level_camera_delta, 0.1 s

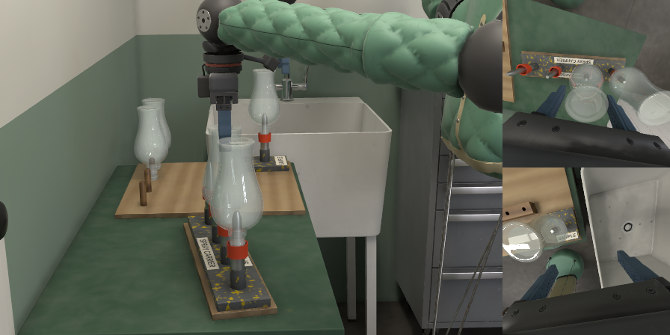R 88 272 2013, 0 100 0, -5 0 100, 110. L -49 291 1216, 0 100 0, 4 0 -100, 72. Base. Camera 553, 0 27 96, 100 1 0

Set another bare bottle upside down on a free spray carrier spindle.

R500500500500500500500 L501484499500500500512 B500500500
